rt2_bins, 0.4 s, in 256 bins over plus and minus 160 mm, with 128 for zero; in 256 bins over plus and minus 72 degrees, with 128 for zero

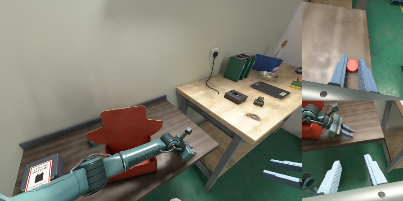R 360 -309 230, 53 53 -66, 71 -70 1, 45. L 530 -129 19, 38 -62 -69, -86 -51 -1, 22. Base. Head 10 36. Camera 116 15 616, 80 14 -59, 17 -99 0

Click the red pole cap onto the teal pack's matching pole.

0 128 128 128 128 128 128 150 127 129 135 128 128 128 255 128 128 128 128 128
